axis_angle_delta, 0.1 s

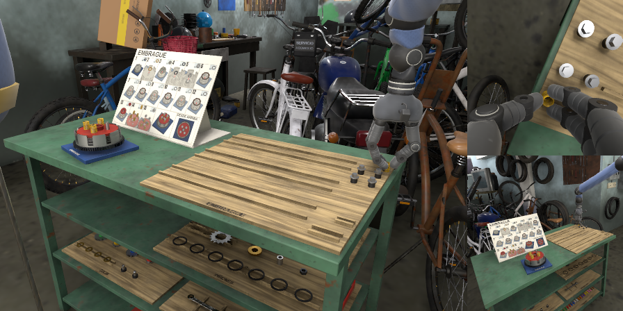R 774 -676 39, 0 0 -100, -1 100 0, 4, tips 0 -14 176, 15 12 178, -15 13 178. Base. Camera -171 -511 403, 90 24 -37, 25 -97 0

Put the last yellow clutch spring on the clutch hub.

position: 0.0 0.0 0.0; gripper: 0.0; thumb: 0.0 0.5 -0.2; index: 0.0 -0.5 -0.2; middle: 0.0 -0.5 -0.1
